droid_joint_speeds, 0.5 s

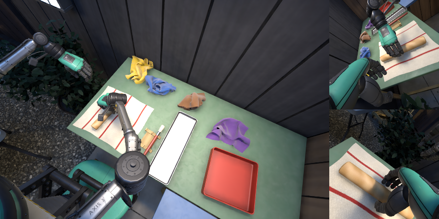R joints 72 20 -91 68 -78 46 129, 504 36 798, 0 0 -100, 5 100 0, 49, tips 15 15 124, 21 79 126, 4 79 125, -13 80 122, -28 82 110. L joints 55 35 -37 66 84 -84 -66, 567 216 900, -1 0 -100, -16 99 0, 46, tips 15 -16 124, 21 -77 125, 4 -77 125, -12 -78 122, -27 -80 109. Torso joints 285. Base. Camera 307 -365 1560, 41 15 -90, 45 -89 5

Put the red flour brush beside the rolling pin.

[0.12, 0.15, 0.02, 0.23, 0.00, 0.07, 0.12, 0.48, 0.000, 0.000, 0.000, 0.000, 0.000, 0.000, 0.000, 0.000, 0.000, 0.000, 0.000, 0.000, 0.000, 0.000, 0.000, 0.00, 0.00, 0.00, 0.00, 0.00, 0.00, 0.00, 0.52, 0.000, 0.000, 0.000, 0.000, 0.000, 0.000, 0.000, 0.000, 0.000, 0.000, 0.000, 0.000, 0.000, 0.000, 0.000, 0.000, 0.000, 0.000, 0.000]
